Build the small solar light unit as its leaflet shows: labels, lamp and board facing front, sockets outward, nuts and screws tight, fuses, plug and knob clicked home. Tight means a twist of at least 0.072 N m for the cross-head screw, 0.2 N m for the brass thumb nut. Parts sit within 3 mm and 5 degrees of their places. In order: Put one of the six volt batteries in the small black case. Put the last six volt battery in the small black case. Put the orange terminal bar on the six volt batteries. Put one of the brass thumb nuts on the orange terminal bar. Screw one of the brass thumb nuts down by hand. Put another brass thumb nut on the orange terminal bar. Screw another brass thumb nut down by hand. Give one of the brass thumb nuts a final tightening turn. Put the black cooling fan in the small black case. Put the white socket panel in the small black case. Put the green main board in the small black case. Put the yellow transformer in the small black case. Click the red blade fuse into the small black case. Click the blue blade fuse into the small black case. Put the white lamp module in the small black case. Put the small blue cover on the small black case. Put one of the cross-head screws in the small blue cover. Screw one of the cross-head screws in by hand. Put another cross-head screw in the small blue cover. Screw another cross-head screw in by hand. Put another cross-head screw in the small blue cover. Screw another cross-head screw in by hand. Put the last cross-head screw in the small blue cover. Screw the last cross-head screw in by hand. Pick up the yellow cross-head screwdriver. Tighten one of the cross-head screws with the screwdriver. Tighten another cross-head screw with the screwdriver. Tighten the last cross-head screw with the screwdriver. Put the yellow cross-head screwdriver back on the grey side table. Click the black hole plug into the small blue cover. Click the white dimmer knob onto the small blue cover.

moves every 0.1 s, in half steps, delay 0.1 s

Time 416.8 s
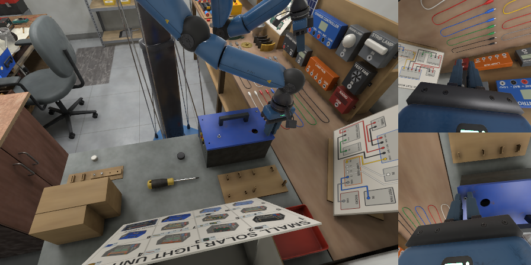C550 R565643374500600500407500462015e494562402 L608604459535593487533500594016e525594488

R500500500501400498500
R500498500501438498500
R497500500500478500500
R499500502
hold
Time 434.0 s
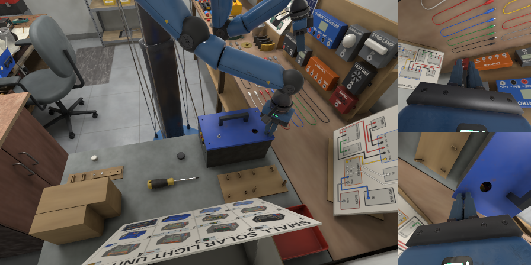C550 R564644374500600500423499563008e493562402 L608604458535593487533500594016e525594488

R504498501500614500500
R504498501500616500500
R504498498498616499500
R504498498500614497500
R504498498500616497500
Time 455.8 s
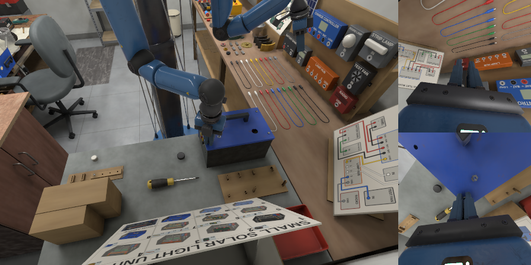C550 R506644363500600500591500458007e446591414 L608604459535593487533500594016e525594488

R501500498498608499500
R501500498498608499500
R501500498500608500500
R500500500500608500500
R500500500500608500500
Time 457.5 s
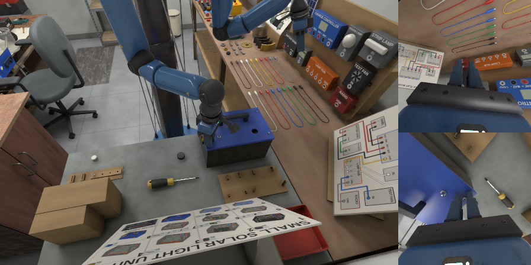C550 R507644362500600500460500408015e446591414 L608604459535593487533500594016e525594488

R499500502500394500500
R500500500500392500500
R500500500500392500500
R500498500500392500500
R500498500500392500500
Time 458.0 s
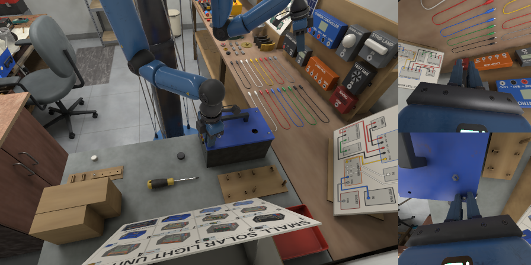C550 R507644362500600500555500417015e446591414 L608604459535593487533500594016e525594488

R500500500500392500500
R500500500500392500500
R499500502500392500500
R499500502500392500500
R500500500500392500500
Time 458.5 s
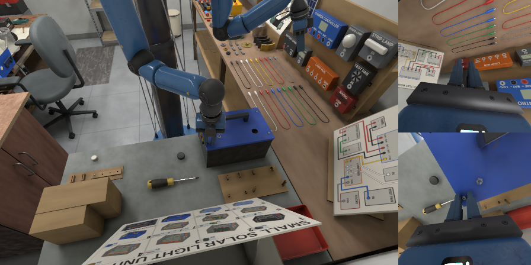C550 R507644362500600500600500506015e446591414 L608604459535593487533500594016e525594488

R500498500500392500500
R500498500500392500500
R500500500500392500500
R500500500500392500500
R500500500500390500500
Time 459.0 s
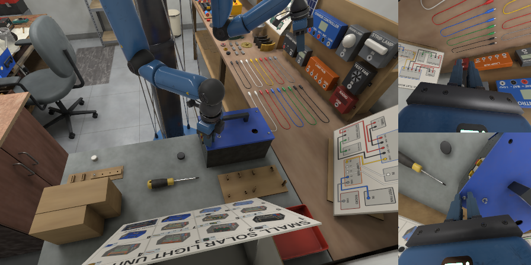C550 R507644362500600500545500589015e446591414 L608604459535593487533500594016e525594488

R500500500500390500500
R500500500500392500500
R500498500500392500500
R500498500500392500500
R500500500500392500500
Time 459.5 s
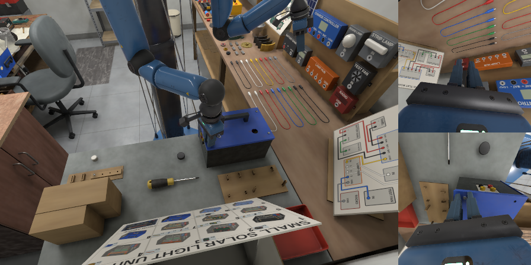C550 R507644362500600500444500583015e446591414 L608604459535593487533500594016e525594488

R499500502500392500500
R500500500498392499500
R500500500498392499500
R500500500500392500500
R500498500500392500500
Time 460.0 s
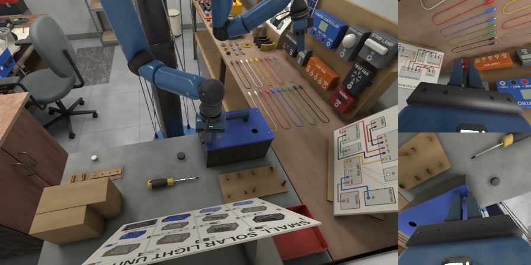C550 R507644362500600500400500494015e446591414 L608604459535593487533500594016e525594488

R500498500500416500500
R499500502500462500500
R499500502500492500500
hold
hold
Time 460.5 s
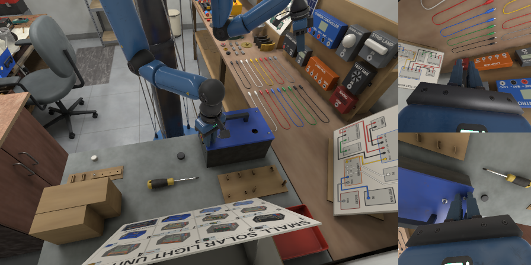C550 R506644363500600500421500439015e446591414 L608604459535593487533500594016e525594488

R500500500500500500485
hold
hold
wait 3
R500498500500526500500
R500500500500570500500
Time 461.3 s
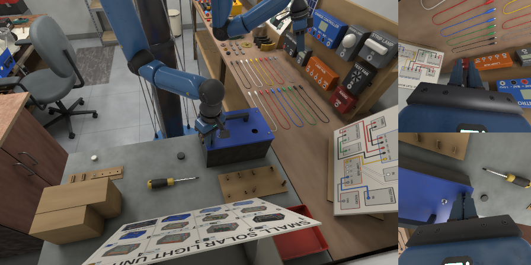C550 R506644362500600500421500439007e446591414 L608604458535593487533500594016e525594488

R502500501500598500500
R502500501500606500500
R502500501500608500500
R502500501500608500500
R502500501500608500500
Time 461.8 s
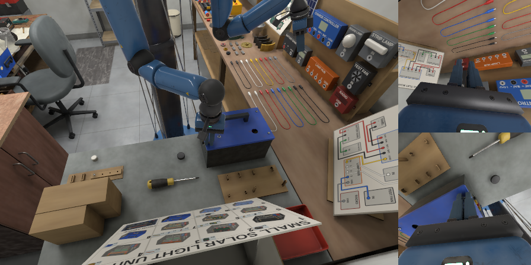C550 R506644362500600500402500522007e446591414 L608604458535593487533500594016e525594488

R502500501500608500500
R502500501500608500500
R502500501500608500500
R503500500500608500500
R503498500500608500500
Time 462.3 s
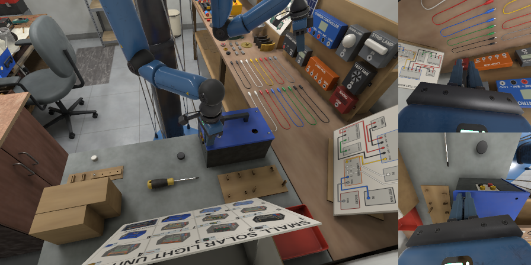C550 R506644362500600500470500596007e446591414 L608604458535593487533500594016e525594488

R503500500498608499500
R503500500498608499500
R503500500500608500500
R503498500501608498500
R503498500498608499500
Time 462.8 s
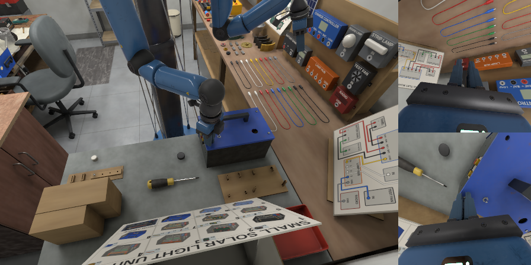C550 R506644362499600500568500574007e446591414 L608604459535593487533500594016e525594488

R503500500498608499500
R503500500500608500500
R501498498501608498500
R501498498498608499500
R501500498498608499500
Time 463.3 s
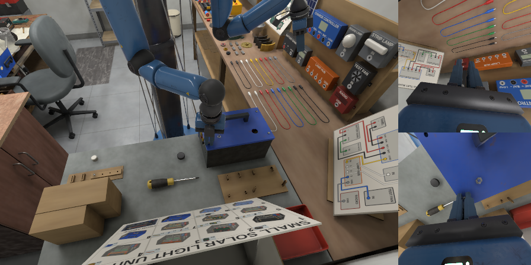C550 R506644362500600501598500479007e446591414 L608604459535593487533500594016e525594488

R503500500500610500500
R501500498500608500500
R501500498498608499500
R500500500498608499500
R500500500500608500500
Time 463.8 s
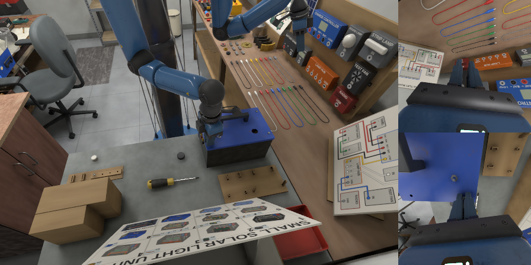C550 R506644362500600500530500405007e446591414 L608604459535593487533500594016e525594488

R500498500500608500500
R500498500500584500500
R500498500500538500500
hold
R500498500500500500500
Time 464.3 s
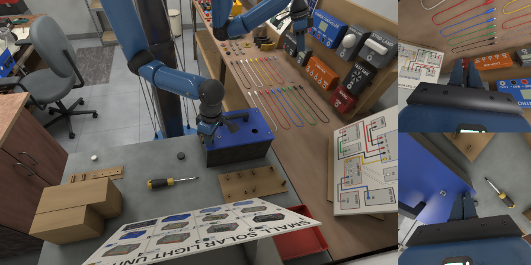C550 R506644362500600500453500412007e446592414 L608604459535593487533500594016e525594488

hold
R500498500500500500510
R500498500500500500508
hold
R500500500
R500500500500474500500
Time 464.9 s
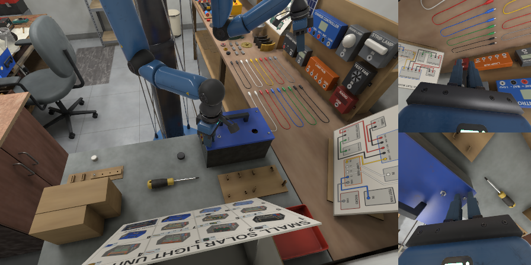C550 R506644362500600500453500412016e446591414 L608604459535593487533500594016e525594488

R500500500500426500500
R500500500500394500500
R500500500500386500500
R500500500500384500500
R499500502500384500500
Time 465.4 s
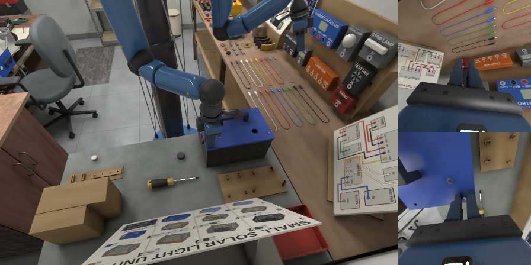C550 R507644362500600500521500402015e446591414 L608604459535593487533500594016e525594488

R499500502500384500500
R500498500500384500500
R500498500500386500500
R500500500500384500500
R500500500500384500500
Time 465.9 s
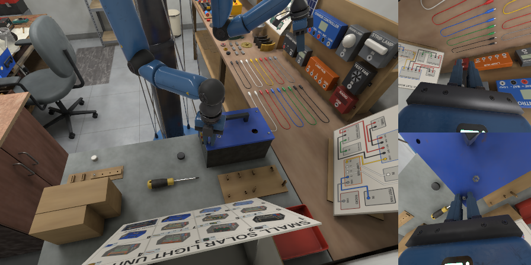C550 R507644362500600500599500487015e446592414 L608604459535593487533500594016e525594488

R500500500500384500500
R500500500500384500500
R500500500500384500500
R500498500500386500500
R499498502499386502500
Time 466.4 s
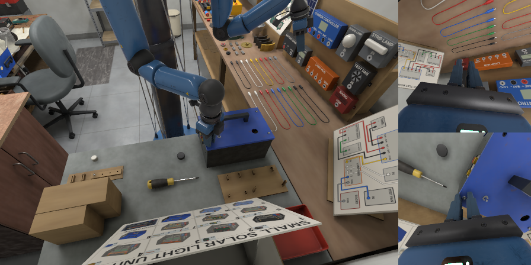C550 R507644362501600500554500584015e446591414 L608604459535593487533500594016e525594488

R500500500499384502500
R500500500500384500500
R500500500500384500500
R500500500500384500500
R500500500500384500500
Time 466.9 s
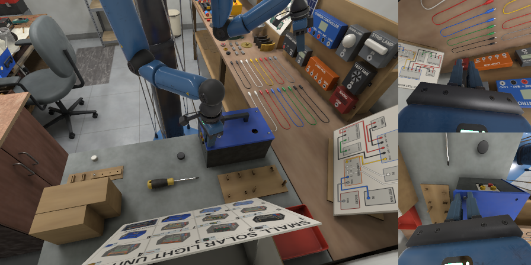C550 R507644362500600500449500586015e446591414 L608604459535593487533500594016e525594488

R500498500500384500500
R499498502500384500500
R500500500500386500500
R500500500500386500500
R500500500500384500500
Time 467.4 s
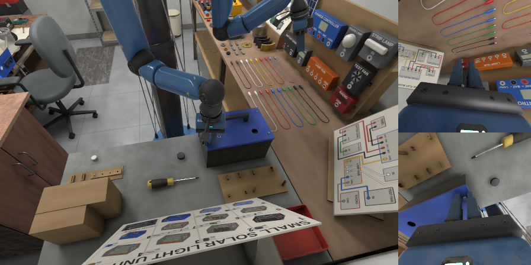C550 R507644362500600500400500503015e446591414 L608604459535593487533500594016e525594488

R500500500500410500500
R500500500500458500500
hold
hold
R499498502500500500485
hold
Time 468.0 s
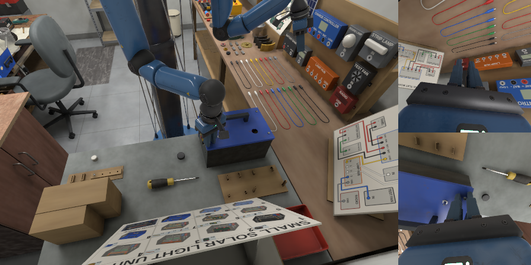C550 R507644362500600500418500443015e446591414 L608604459535593487533500594016e525594488

R500500500
hold
R502500501500508500500
R502500501500550500500
R502500501498594499500
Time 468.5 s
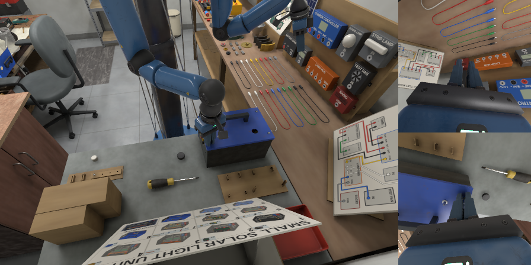C550 R506644362499600500414500450007e446591414 L608604458535593487533500594016e525594488

R500500500498614499500
R502500501501616498500
R502500501501616498500
R502500501500616500500
R502500501500614500500
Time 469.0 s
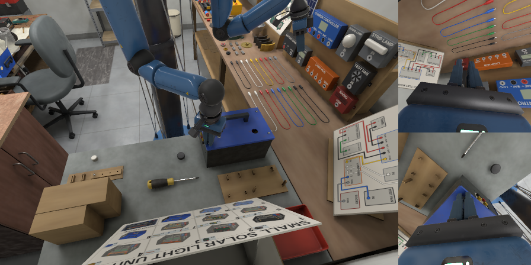C550 R506644362500600500410500543007e446591414 L608604459535593487533500594016e525594488

R502500501500614500500
R502500501500616500500
R503500500500616500500
R503500500500616500500
R503500500501616498500
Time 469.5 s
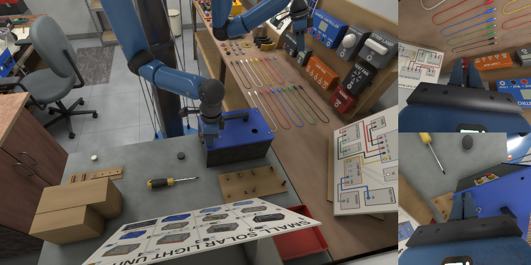C550 R506644362499600500510500599007e446591414 L608604459535593487533500594016e525594488

R503500500500616497500
R503500500498614499500
R503500500500614500500
R503500500500616500500
R503500500500616500500
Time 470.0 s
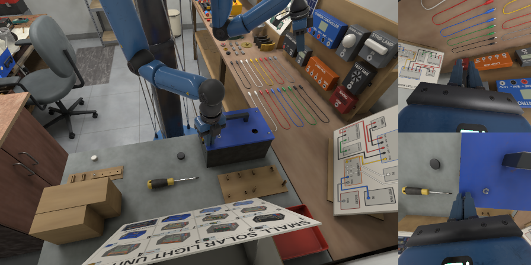C550 R506644362500600500594500535007e446591414 L608604459535593487533500594016e525594488

R501500498500616500500
R501500498498616499500
R501500498498616499500
R501500498498616499500
R501500498500616500500
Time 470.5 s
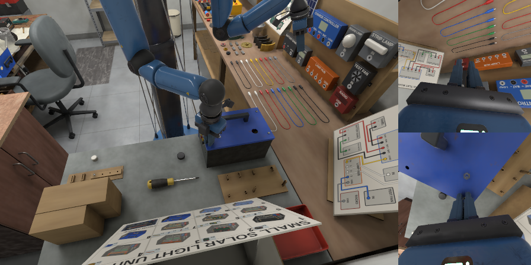C550 R506644362500600500579500439007e446591414 L608604459535593487533500594016e525594488

R501500498500614500500
R500500500498614499500
R500500500498616499500
R500500500500608500500
R500500500500566500500
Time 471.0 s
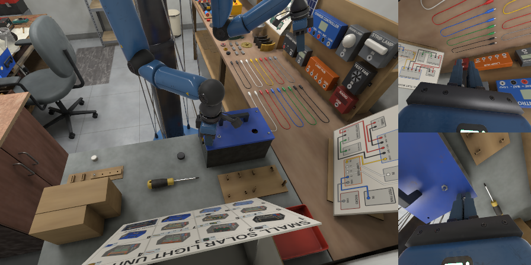C550 R506644362500600500480500402007e446592414 L608604459535593487533500594016e525594488

R500500500500522500500
hold
hold
R500500500500500500510
R500500500500500500508
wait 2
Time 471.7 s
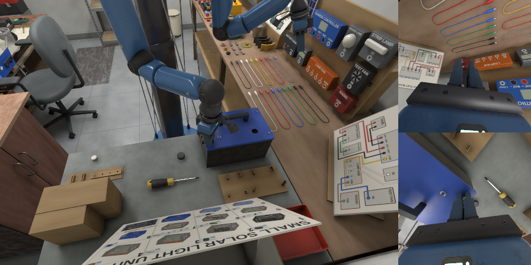C550 R506644362500600500452500412010e446591414 L608604459535593487533500594016e525594488

R500498500
R497486500500496500500
R493472499500490500500
R476474498500474500500
R457484495500456500507
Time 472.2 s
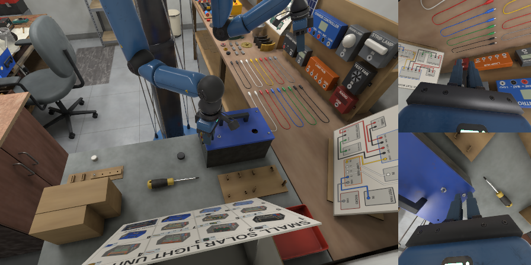C550 R505640362500600500458500409015e446592414 L608604459535593487533500594016e525594488

R438500492500436500500
R425516489500420500500
R415526488500410500500
R414526487500406500500
R414526487499406502500
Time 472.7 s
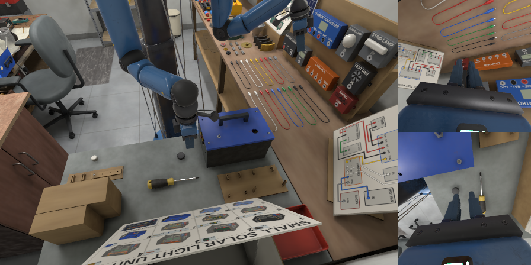C550 R486643360501600500528500404022e436593420 L608604458535593487533500594016e525594488

R414526487499406502500
R414526490499408502500
R417524490499410502500
R418524488499410502500
R418526488499410502500
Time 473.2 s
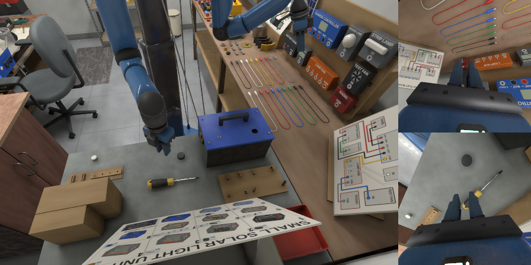C550 R462650356501600500592499461022e429594429 L608604459535593487533500594016e525594488

R418526488500410503500
R418524488500410503500
R418524488500410500500
R418526488500410500500
R417526487499410502500
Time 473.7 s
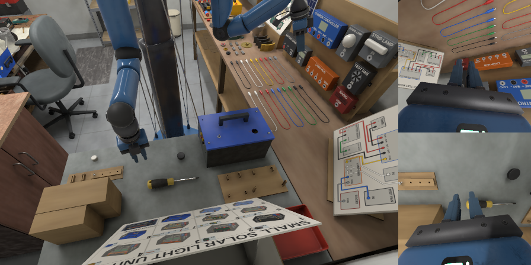C550 R439657353501600501589499545022e429594432 L608604459535593487533500594016e525594488

R417524487499410502500
R417524487499410502500
R417524487499412502500
R417524487499412502500
R418524485499410502500
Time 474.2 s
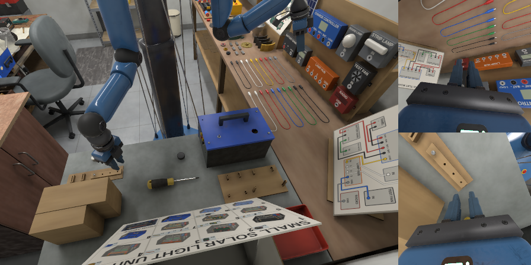C550 R418664350501600500533499595022e430594429 L608604459535593487533500594016e525594488

R419524487500412503500
R424522488500418503500
R432518490499428502500
R445514490499440502500
R461512493499456502500
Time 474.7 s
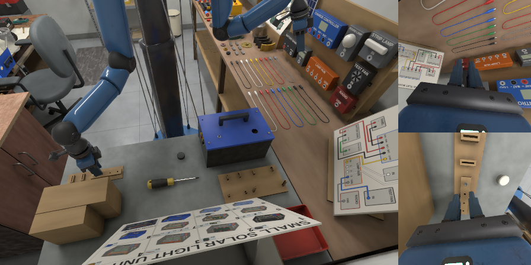C550 R395671347501600500450500587022e426594419 L608604458535593487533500594016e525594488

R474508496499472502500
R486502498499484502500
hold
R498500499500498500500
hold
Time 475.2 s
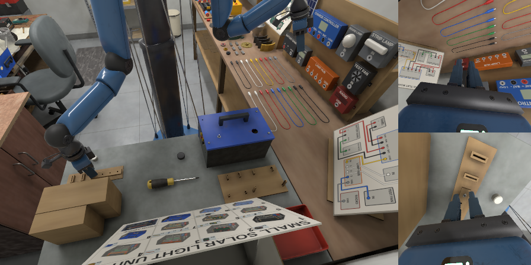C550 R390672347500600500434500576022e424593416 L608604459535593487533500594016e525594488

hold
hold
R500506500
R500514500
R501514498
R501512498
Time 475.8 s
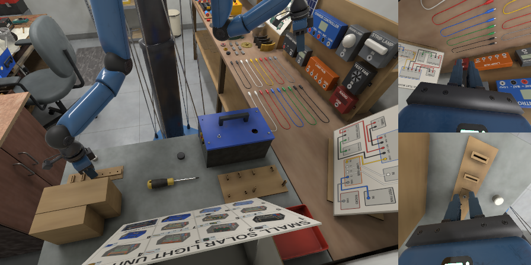C550 R390674346500600500434500575022e424593416 L608604459535593487533500594016e525594488

R500506500
hold
R500500500500500500478
hold
hold
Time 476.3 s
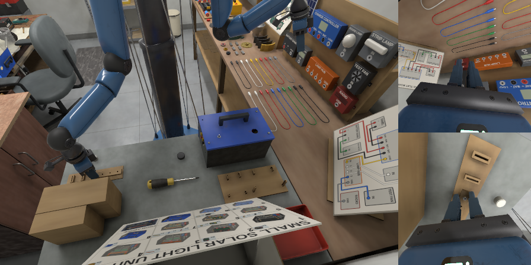C550 R390676346500600500434500575022e423593415 L608604459535593487533500594016e525594488

hold
hold
hold
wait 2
R502482501
R506462502500498500500
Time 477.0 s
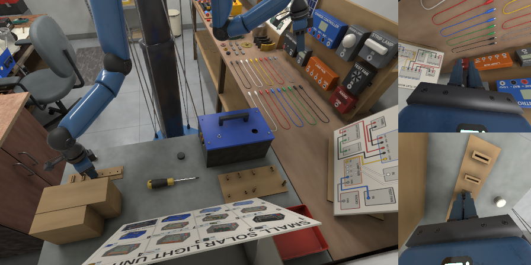C550 R390675346500600500434500575007e423593415 L608604459535593487533500594016e525594488

R523442504500492500500
R542428507500484500500
R568428513503472500500
R592438518503460500500
R607454523501454498500
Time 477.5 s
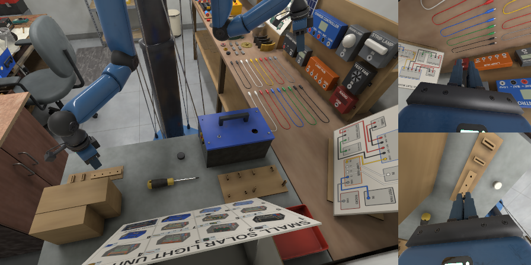C550 R402658348499600500422499563007e428594423 L608604459535593487533500594016e525594488

R613468528500452497500
R615476532501450498500
R614480536501450498500
R614482539500448497500
R613482543500448497500
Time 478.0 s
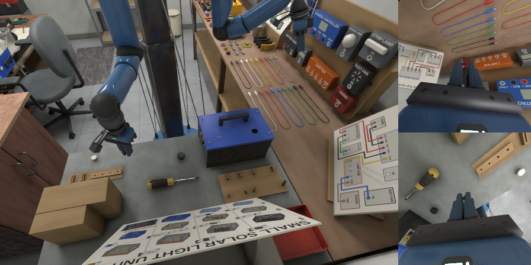C550 R430650355499600500403499526007e429594435 L608604459535593487533500594016e525594488

R610482546501450498500
R608482550501450498500
R606482554501448498500
R607482557503448497500
R606482561503450497500
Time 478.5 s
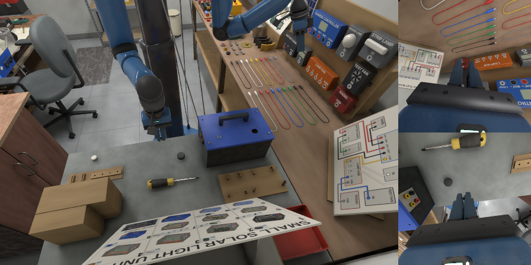C550 R464644370499600499404499472007e424593439 L608604459535593487533500594016e525594488

R603482564501450498500
R599482566501450498500
R592482565501452498500
R579486559503460500500
R564488549503468500500
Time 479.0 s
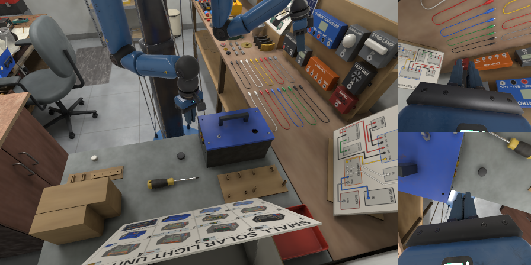C550 R490639388499600499427499432007e424594432 L608604459535593487533500594016e525594488

R542492533501478498500
R524496521501486498500
R511498509
hold
R502500501
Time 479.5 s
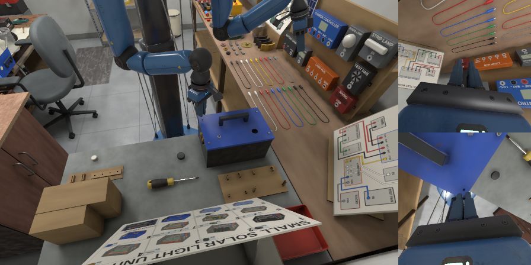C550 R499638394500600500437500422007e428594429 L608604459535593487533500594016e525594488

hold
hold
hold
R505508494
R511518491
R509518492
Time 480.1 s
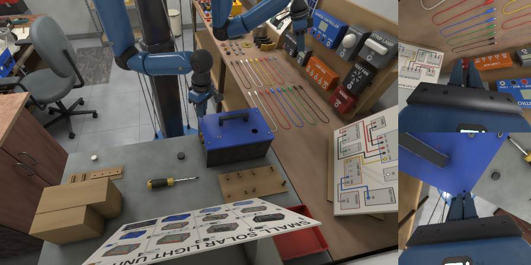C550 R500639393500600500437500422007e429594428 L608604459535593487533500594016e525594488

R505514497
R501512498
R500512500
hold
hold
